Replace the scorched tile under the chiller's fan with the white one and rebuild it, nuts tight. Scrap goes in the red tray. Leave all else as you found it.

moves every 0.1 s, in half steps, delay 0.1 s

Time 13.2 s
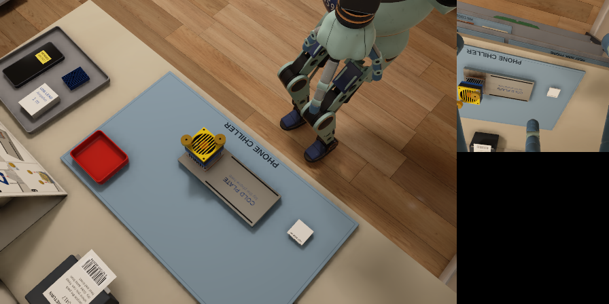C562 R552656376500600500550500413142t500418647i571541647m429541647e577563453

hold
B504501500
B514504500
B528508500
B541511500
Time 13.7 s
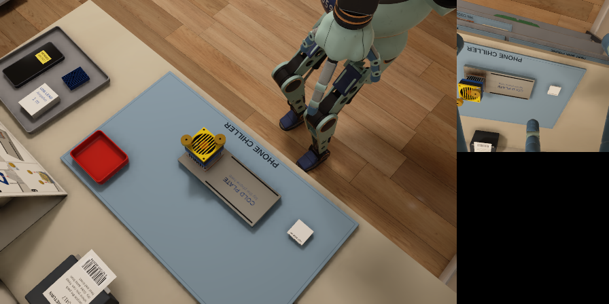C562 R549655372500600500550500413142t500418647i571541647m429541647e573563448

B551514500
B556515500
B557516500
B554515500
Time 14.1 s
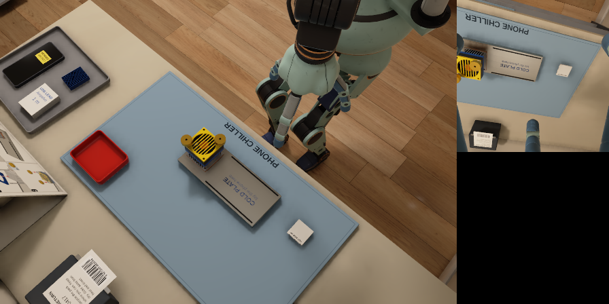C562 R531656353500600500550500413142t500418647i571541647m429541647e556563431

B547513501
B537510501
B525507500
B511503500
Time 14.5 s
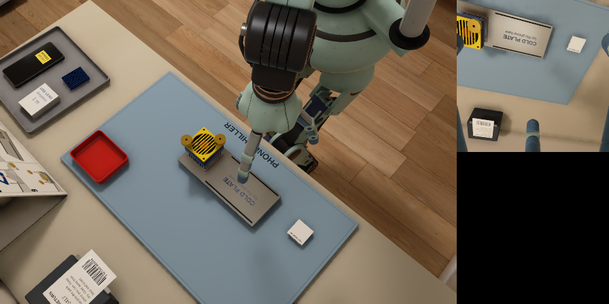C562 R518656340500600500550500413142t500418647i571541647m429541647e543563418

hold
hold
hold
hold
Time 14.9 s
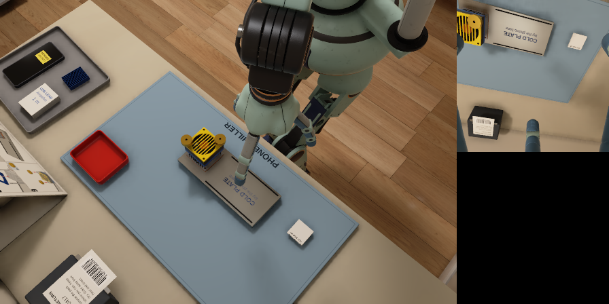C562 R518656341500600500550500413142t500418647i571541647m429541647e543563418

hold
hold
hold
R498514500500522500500t500509500i492495500m508495500
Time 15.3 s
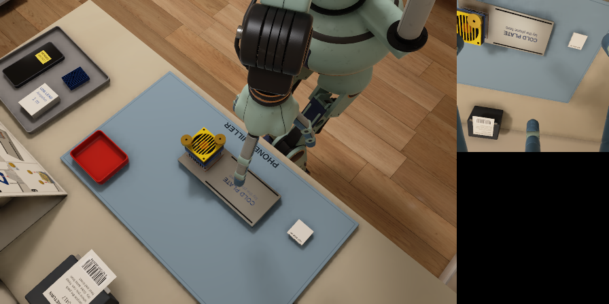C562 R518656340500600500550500413142t500418647i571541647m429541647e543563418

R494528499500542500500t500512500i490494500m510494500
R492534500500550500500t500511500i490495500m510495500
R492534500500552500500t500508499i491495499m509495499
R494534501500550500500t500506500i491495500m509495500
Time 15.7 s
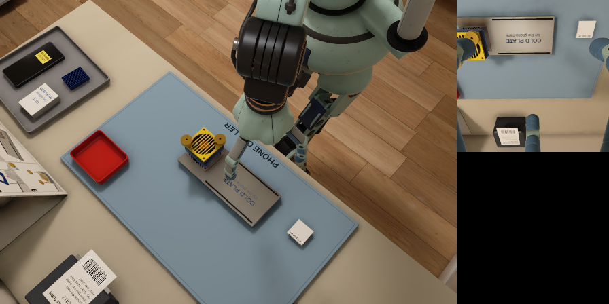C562 R517663340500600500516500401120t500432647i559534647m441534647e541565415

R494534501500550500500t500505500i491494500m509494500
R494534501500552500500t500506500i490494500m510494500
R494534501500552500500t500507500i490494500m510494500
R494534501500550500500t500508500i490495500m510495500
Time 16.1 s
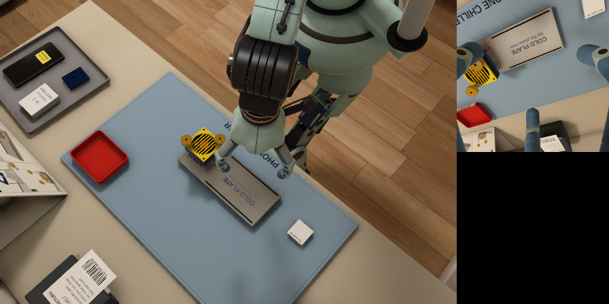C562 R515670340500600501477501403096t500439647i547527647m453527647e540567413

R492534500500550500500t500508500i490494500m510494500
R494534501500550500500t500508500i490494500m510494500
R494534501500550502500t500508500i490494500m510494500
R494532501500550502500t500508500i489494500m511494500
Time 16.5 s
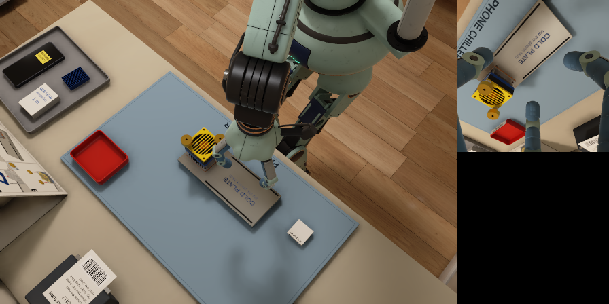C562 R514678340500600501441501419072t500449647i535520647m465520647e538570410

R494534501500552500500t500511500i489494500m511494500
R494536501500552500500t500512500i495497500m505497500
R492534498498550502500t500512500i495497500m505497500
R494534499498550500500t500512500
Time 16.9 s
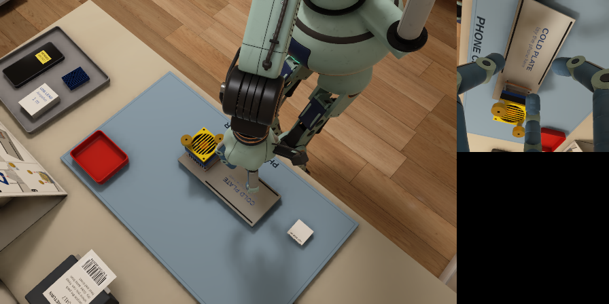C562 R512686340500600500415500448049t500463647i526515647m474515647e536573407

R494534501500552500500t500502499i495497498m505497498
R494534501500552500500t500505498i491495497m509495497
R494534501500550500500t500502499i498499499m502499499
R490534500500550500500t500507499i495497499m505497499
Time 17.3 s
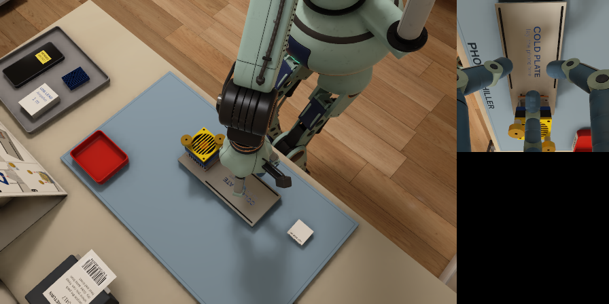C562 R511693340500600500401500485034t500470645i519511645m481511645e534576403

R488532499500552500500t500509498i492496497m508496497
R482526500500552502500t500501501i504503501m496503501
R475522500500552502500i507504502m493504502
R471514500498550500500
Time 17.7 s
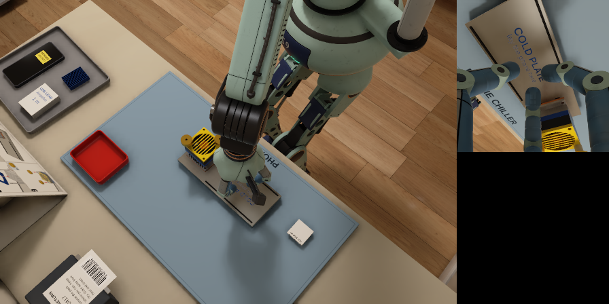C562 R507699340500600500403500524033t500474646i520512645m480512645e531580401

R467506501500550500500
R465502500500550500500
R465500500500550500500
R465500500500552500500
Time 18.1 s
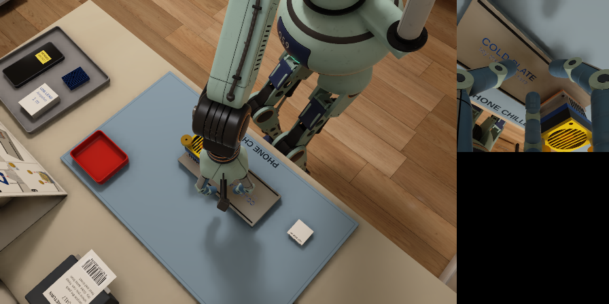C562 R499700340501600500420500560039t500472646i524514646m476514646e528582400

R466500498500550502500
R465502500500550502500
R465500500500552500500
R465500500500552500500
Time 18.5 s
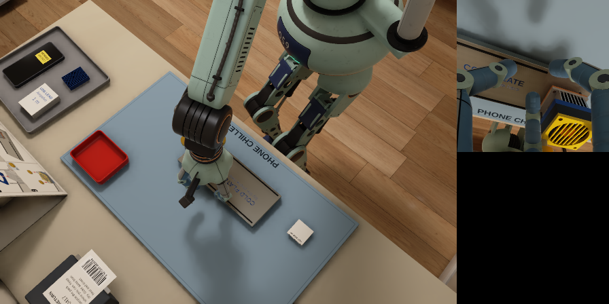C562 R492700340500600500449500586039t500472646i524514646m476514646e524585400

R465500500500550500500
R465500500500550500500
R463500500500552502500
R465500500500552502500
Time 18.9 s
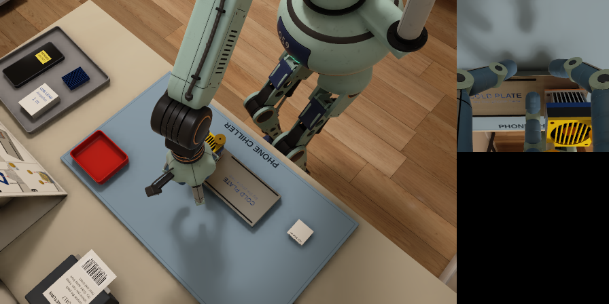C562 R484700340500600500486500599039t500472646i524514646m476514646e521587400

R467500501500550500500
R465500500500550500500
R469500499500544500500
R482500500500528500500
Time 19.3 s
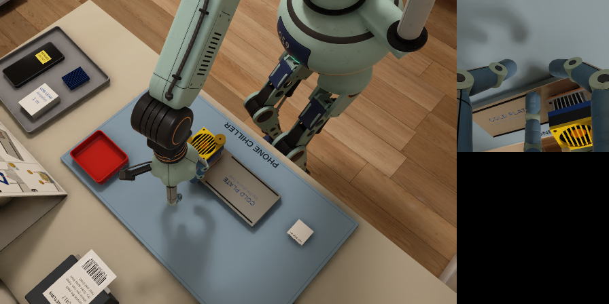C562 R476700340500600500523500597039t500472646i524514646m476514646e518590400

hold
hold
R500500500
R500498500
R500482502
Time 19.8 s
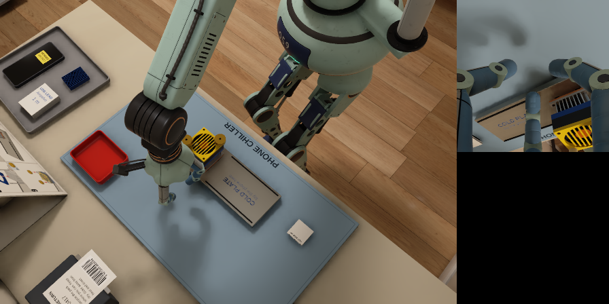C562 R476700340500600500527500596039t500472646i524514646m476514646e517590400

R501460504500502500500
R503438507500504500500
R504422511500504500500
R508422528500504500500
